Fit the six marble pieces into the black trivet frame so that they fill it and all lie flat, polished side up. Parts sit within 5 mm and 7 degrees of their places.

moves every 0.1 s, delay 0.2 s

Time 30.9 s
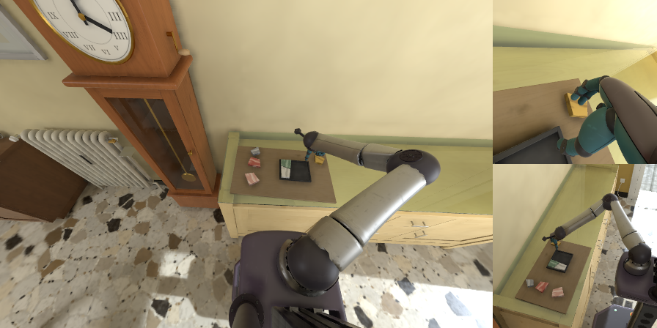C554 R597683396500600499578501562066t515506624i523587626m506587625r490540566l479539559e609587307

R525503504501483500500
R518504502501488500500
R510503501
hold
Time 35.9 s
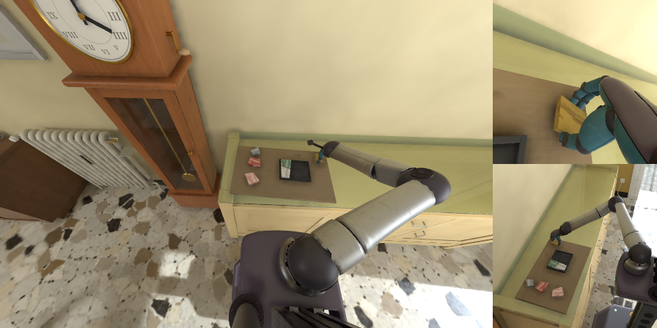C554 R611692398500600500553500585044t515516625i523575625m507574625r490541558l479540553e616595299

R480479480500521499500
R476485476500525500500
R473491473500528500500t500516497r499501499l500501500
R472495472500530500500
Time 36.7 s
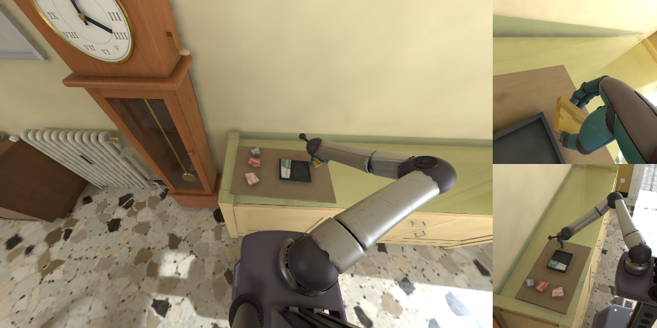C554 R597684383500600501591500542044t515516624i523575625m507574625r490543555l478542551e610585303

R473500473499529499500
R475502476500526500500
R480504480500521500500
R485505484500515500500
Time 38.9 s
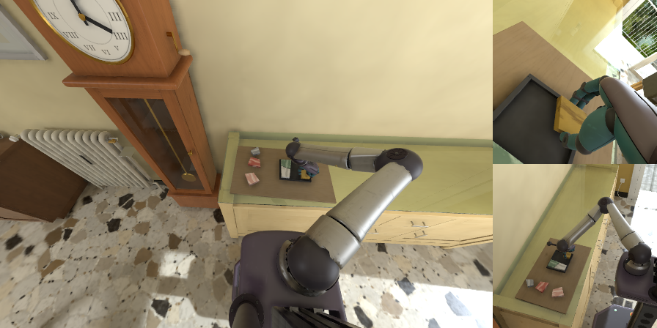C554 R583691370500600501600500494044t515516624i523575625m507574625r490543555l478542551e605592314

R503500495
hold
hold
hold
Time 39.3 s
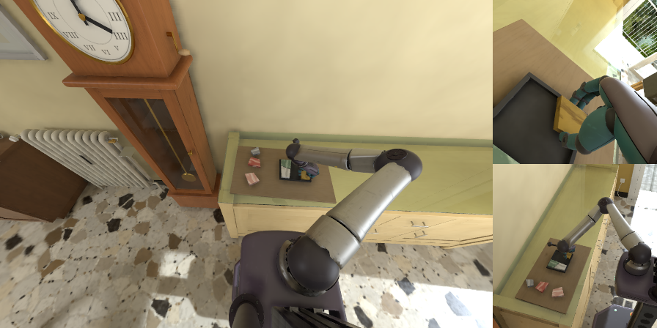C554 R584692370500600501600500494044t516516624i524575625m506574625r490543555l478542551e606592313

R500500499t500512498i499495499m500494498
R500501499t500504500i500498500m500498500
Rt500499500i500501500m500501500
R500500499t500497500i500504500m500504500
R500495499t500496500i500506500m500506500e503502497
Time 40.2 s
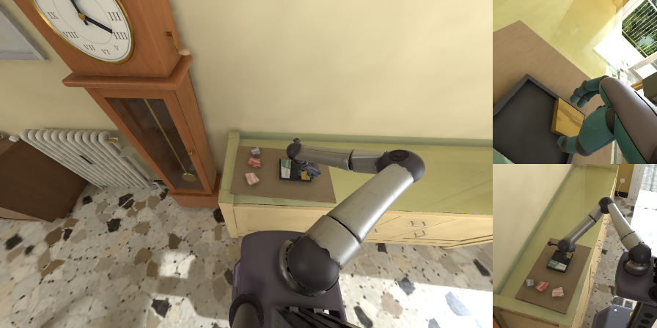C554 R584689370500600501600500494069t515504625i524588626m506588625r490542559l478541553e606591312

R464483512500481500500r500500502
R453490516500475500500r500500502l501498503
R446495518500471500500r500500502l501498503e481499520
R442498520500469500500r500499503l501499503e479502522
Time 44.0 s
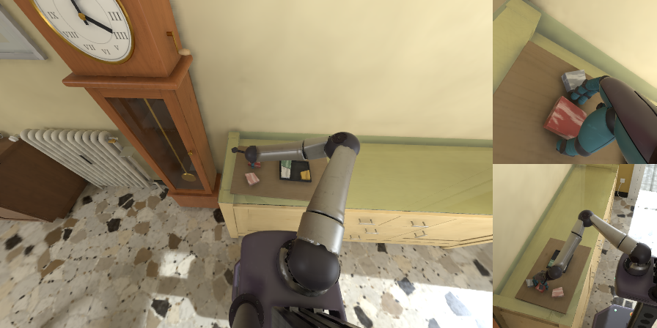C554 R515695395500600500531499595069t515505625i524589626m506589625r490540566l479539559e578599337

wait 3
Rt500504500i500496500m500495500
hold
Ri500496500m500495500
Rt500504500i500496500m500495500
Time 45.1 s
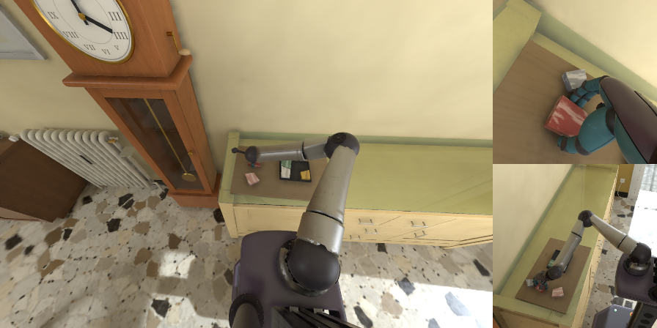C554 R514695395500600500531499595055t516511625i524581626m506580625r490540566l479539559e578599337

Rt500499500i500495500m501500500
Rt500503500i500499500m500498500
Rt501510499i499497499m500496499r500501498l500501498
Rt501516498i499495499m500493498r500500497l501500497
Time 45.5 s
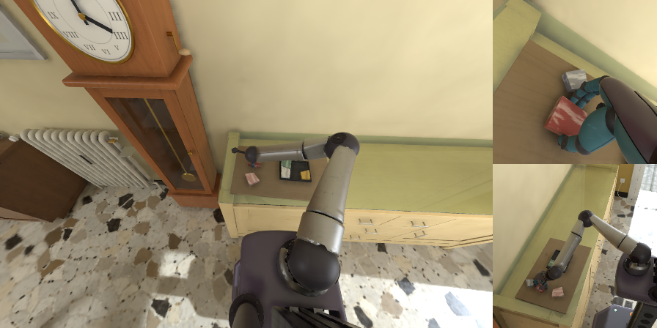C554 R514695395500600500531499595051t515511625i524577626m506577626r490540566l479539559e578599337

Ri499494499r500500497l501500497
Rt501516498i500492499m500491498r500500497l501501497
Rr500500497l501500498
Rt500515498r500500497l500500498
R501498499i499492499r500500497l500500498
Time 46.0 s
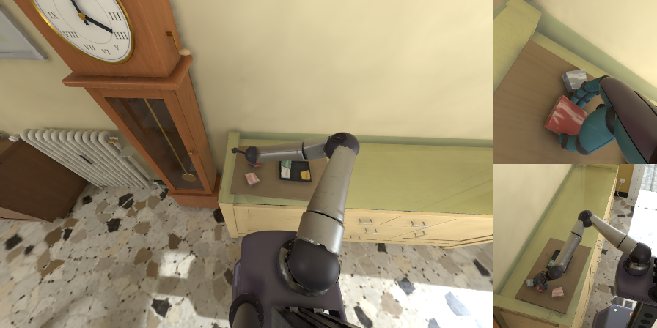C554 R514696395500600500531500595048t516513624i524577625m507577625r490540563l479539556e578599337

R501494499
R502489499r500501497l500501498
R506481498500503500500
R513476497500507500500
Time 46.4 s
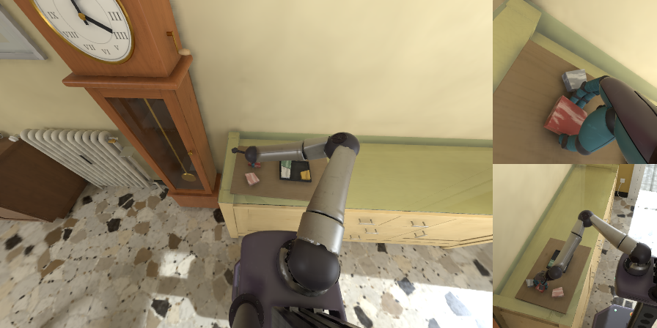C554 R515695395500600500531500595048t515513624i524577625m507576625r490540559l479540553e578598336

R525473496500514500500r500501499l500501499
R536476494500519500500e515486488
R547482492500525500500e520490486
R554488491500529500500r499501499
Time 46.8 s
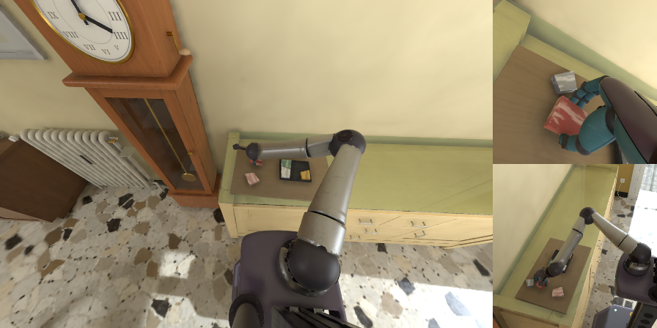C554 R520687394500600500540499592048t515513624i524577625m507576625r490541557l478541551e582592333

R558493491500531500500
R559497491500532500500
R559499490499532500500e517499488
R560499490499532500500e519502487
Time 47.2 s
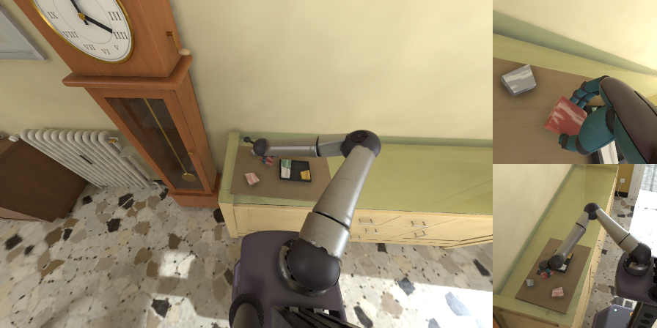C554 R537683392500600500568500574048t515513624i524577625m507576625r490542556l478542551e588590329

R559499490500532499500e519504487
R559499490500532499500
R559499490500532499500
R558499490499531500500
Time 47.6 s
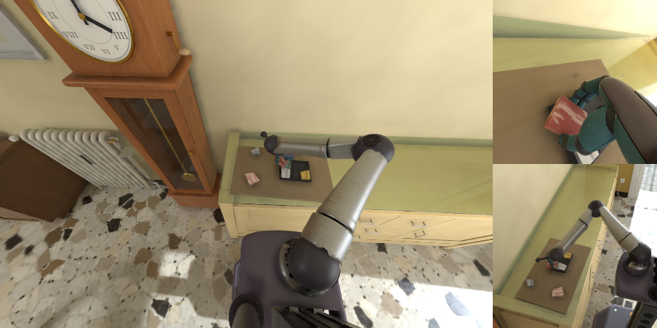C554 R557684389500600500590500543048t515513624i524577625m507576625r489542556l478542551e594590324

R553500491500528500500
R545502492500525500500e512508492
R534504494500519499500
R524505495500513499500
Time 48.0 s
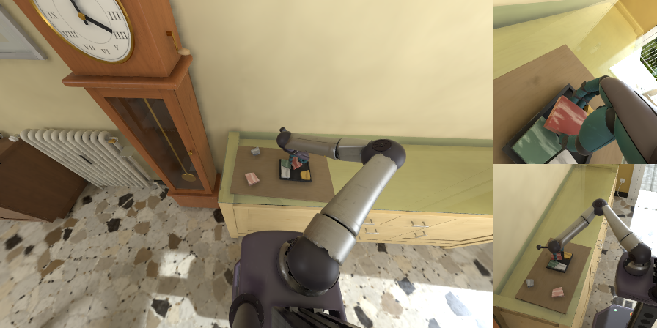C554 R576684386500600500600500509048t515513624i524577625m507576625r489542556l478542551e599591320

R514503497500507500500
R506501498500503500500
hold
hold
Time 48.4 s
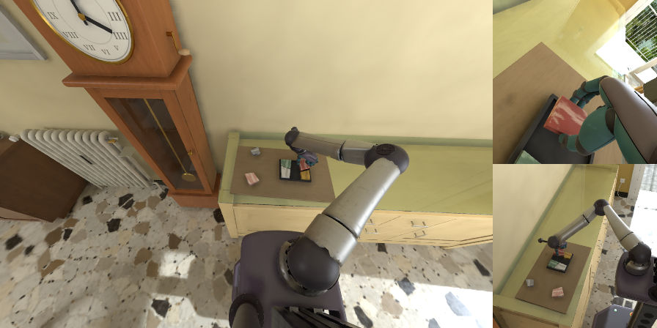C554 R584686384500600500600500494048t515513624i524577625m507576625r489542556l478542551e601593319

hold
hold
R499499499
hold
Rt502516498m499492498r500501500
R499499499
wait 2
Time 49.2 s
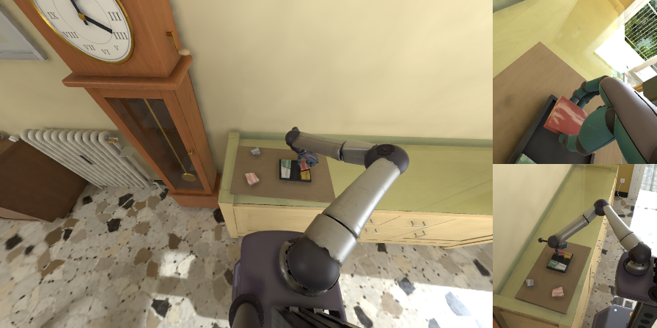C554 R584686384500600500600500494048t516513624i524577625m506576625r490543556l478542551e601593319

R499500500500501500500
R499502500501502500500
R499504500
R499505499t500516498
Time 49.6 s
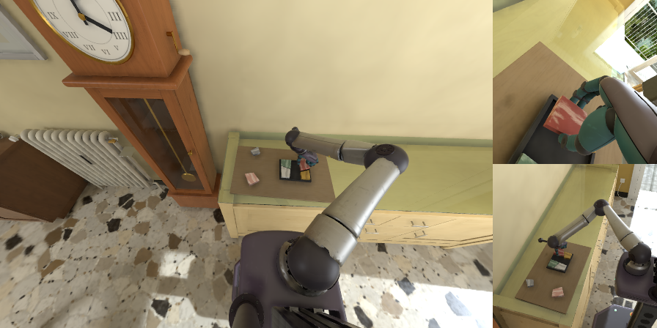C554 R584686384500600500600500493048t516513625i524577625m506576625r490543556l478542551e601593319

R500506499
R500506499
R500506499
R500506499
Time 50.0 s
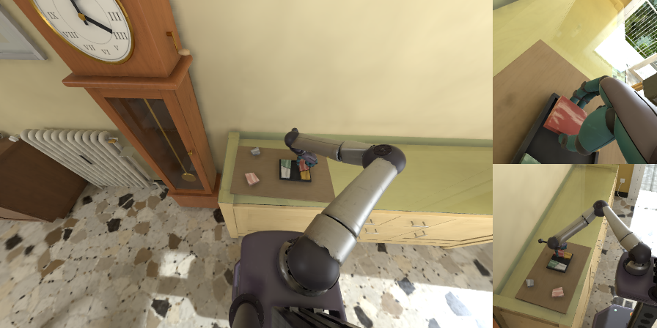C554 R584689385500600500600500492048t516513625i524577625m506576625r490543556l478542551e600595320

R500505499
R500504499
R501503499
R503501501
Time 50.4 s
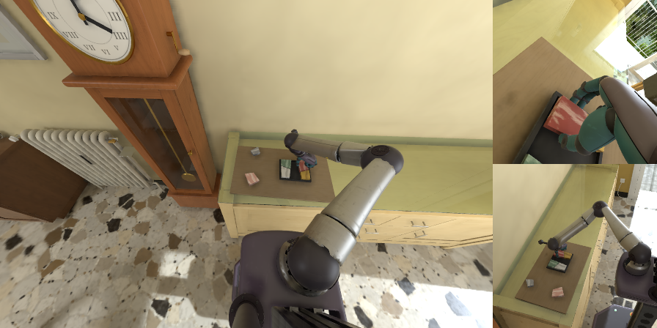C554 R584691385500600500600500492048t516513625i524577625m506576625r490543556l478542551e600596321

R504500502
hold
hold
hold
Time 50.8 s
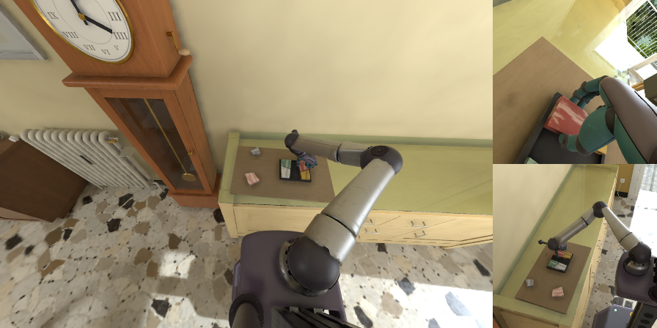C554 R585691385500600500600500492048t515513624i523577625m506576625r490543556l478542551e600597321

R501500500t500510499i500495500m500495499
Rt500502500i500499500m500499500
R500501499t500499500i500502500m500502500
R500499499t500497500i500504500m500504500
R499494499t501494500i500508500m500509500r500500501l500500501
R499488499t501484500i500516500m500520500r500498503
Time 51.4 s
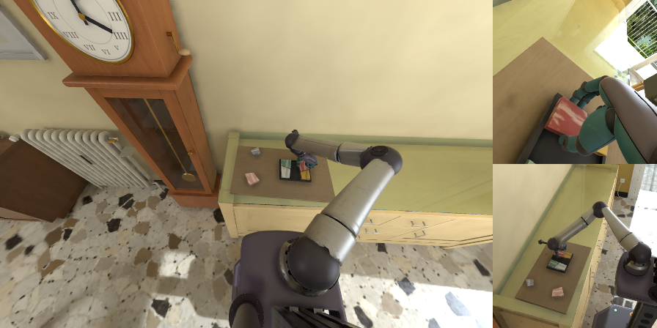C554 R585692385500600500600500492052t514511625i524578626m506577625r490543556l478542551e600597321

R496482498500497500500t501489500m500515500r500499503l501498505
R491479496500493500500r500498506l500499503
R482480494500487500500m500501500l501497504e502486493
R475483493500482500500r500500503l501498503
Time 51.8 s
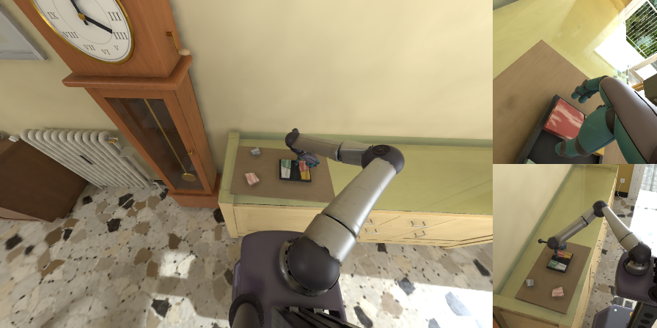C554 R585689385500600501600500493080t515498625i524593626m506594626r490542559l478541553e600595320

R467490491500477500500r500500502l501499503
R463495490500473500500r500500502
R460499489500471500500r500500502
R459499489500470500500l500501501
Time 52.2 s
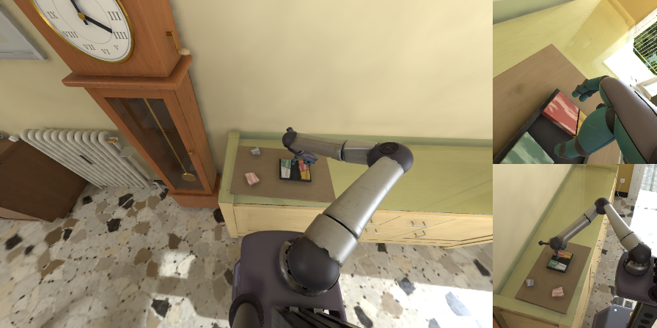C554 R578683384501600501599499511082t515498625i524595626m506596626r490541564l479538558e601589318

R459500489500470500500r500500501e498494500
R459500489500470500500e498495500
R459500489500470500500e499496500
R459500489500470500500e497495501
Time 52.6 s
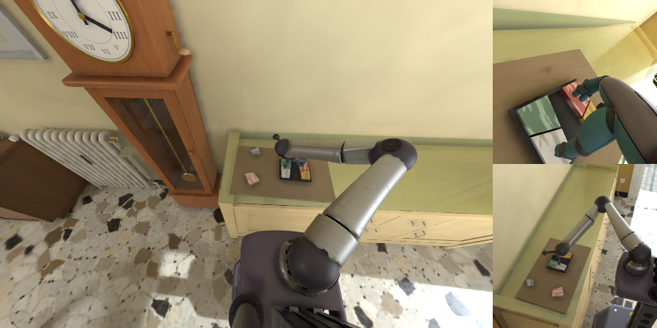C554 R564683380501600501590499544082t515498625i524595626m506595626r490541566l478539559e599586318

R459499489500470500500e497496501
R459499489500470500500
R460500489500470501500
R460500489500470501500
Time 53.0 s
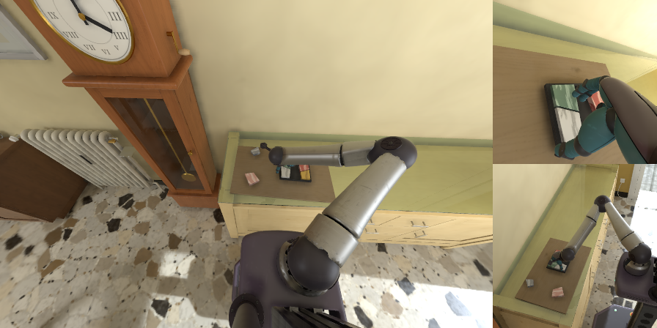C554 R550683377501600501568499573082t515498625i524595626m506595626r490541566l478539559e598584318

R460500489500470500500e497499503
R459499488500470500500
R459499489500470500500
R460499489500470500500
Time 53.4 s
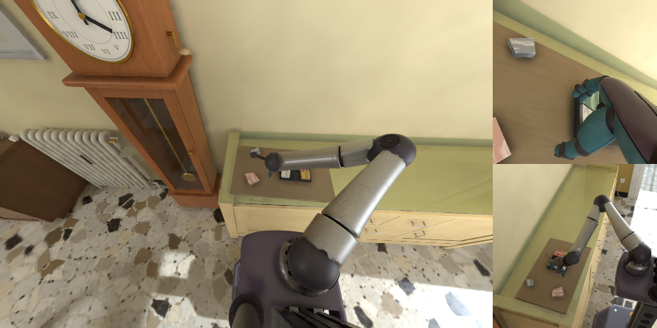C554 R535683374501600501535499594082t515498625i524595626m506595626r490541566l478539559e596583320

R460500489500470500500e494500505
R460500489500471501500e494501506
R463501490500473501500e494502506
R469501491500477501500e493501506
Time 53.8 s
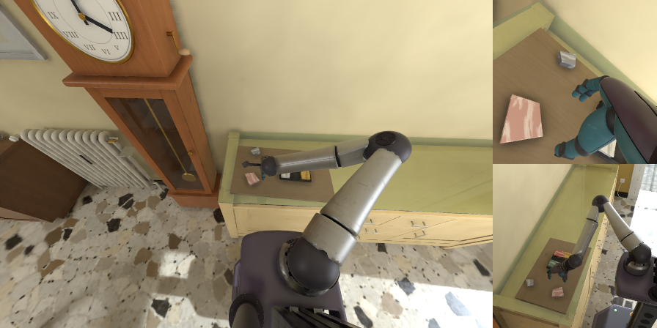C554 R521683370501600501500499600082t515498625i524595626m506595626r490541566l478539559e594582321

R476504493500482500500e495502506
R483504495500487500500
R491504497
hold
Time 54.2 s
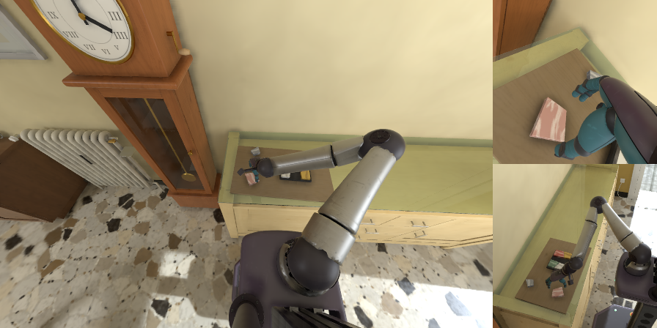C554 R511684368501600501474499596082t515498625i524595626m506595626r490541566l478539559e591583324

hold
hold
hold
hold
R500510499499500501500
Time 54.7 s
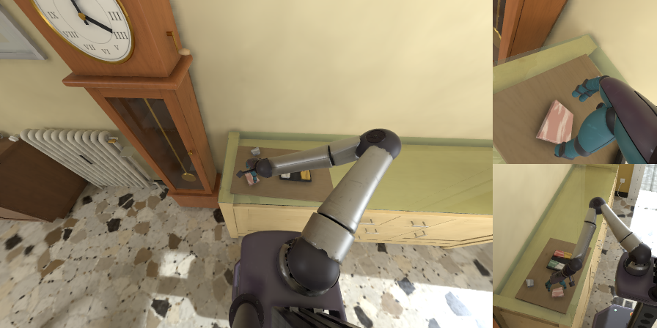C554 R509685367501600501470499595082t515498625i524595626m506595626r490541566l478539559e591583324

R500520499
R500526499e501526509
R500524499e501525508
R501518499e502520505
R501512499
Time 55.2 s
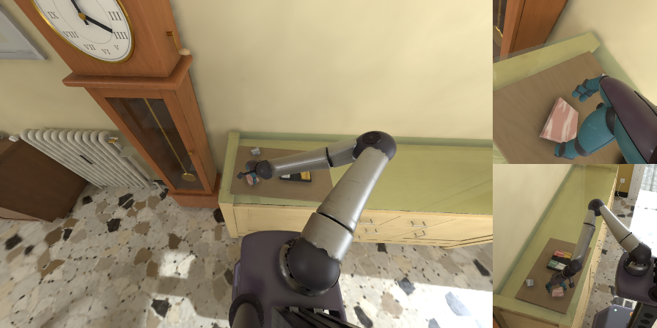C554 R509691367500600500470500595082t515498625i524595626m506595626r490541566l478539559e591590326

R501506499
hold
hold
hold
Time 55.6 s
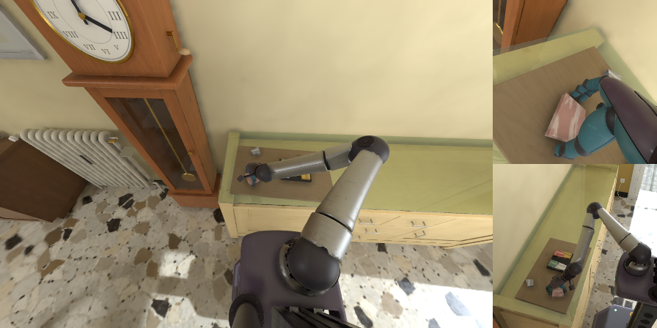C554 R509695367500600500470500595082t515498625i524595626m506595626r490541566l478539559e592593327

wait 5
Rt500504500i500496500m500495500
hold
Rt500504500i500496500m500496500
Rt499504500i500496500m500495500
Rt499504500i500496500
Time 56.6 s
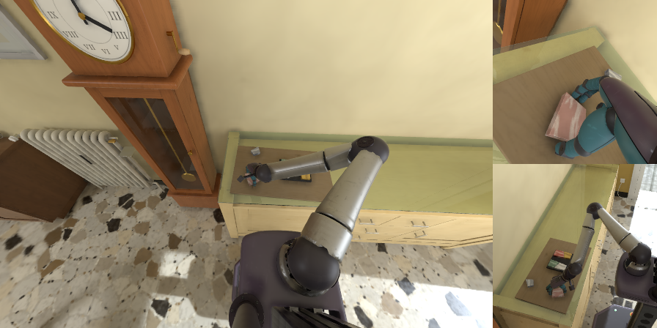C554 R509695367500600500470500595074t516502625i524591626m506591626r490541566l478539559e592593327

Rt500504500i500496500m500495500
Rt500504500i500496500m500495500
Rt500499500i500495500m501495500
Ri500501500m501495500
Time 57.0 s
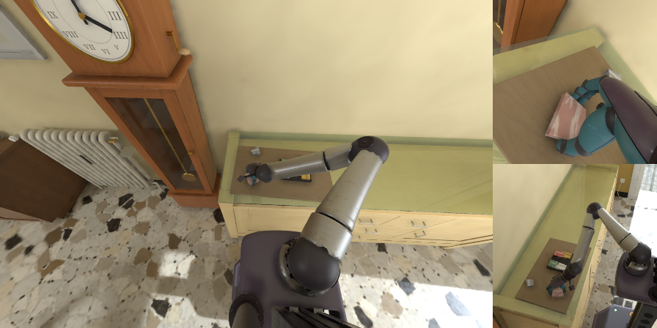C554 R509695367500600500470500595066t515505625i523587625m506586626r490541566l478539559e592593327

Rt500503500i500499500m500499500
Rt501510500i500498500m500498499r500500498l500500499
Rt501516500i500494500m500495499r500500497l501500497
R501497499t501516500i500493500m500494499
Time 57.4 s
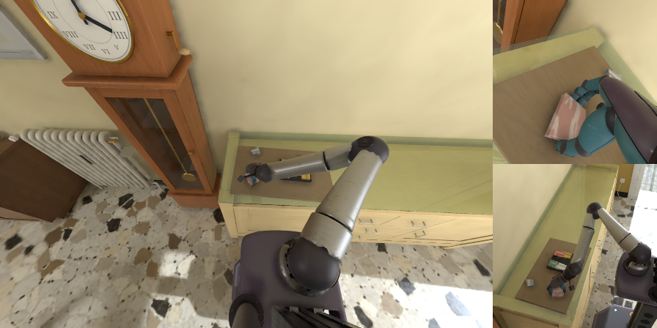C554 R509695367500600500470500595064t515505624i524586625m506583626r490541566l478539559e592593327

R500492499t501515499i499492499m500492498r500500497l501501497
R504485499500501500500i499492500r500500497
R509478500500502500500l500500498
R519475501500505500500m499493499r500500497l500500498e511476483
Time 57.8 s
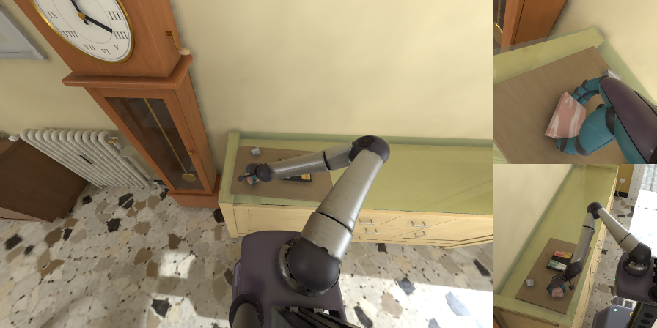C554 R509693367500600500470500595062t515507625i523585625m507582625r490541562l479540555e592591327

R530474502500508500500e516476477
R542479504500511500500r500501497l500501498e520479472
R552485505500514500500e523481468
R558491506500515500500e524486467
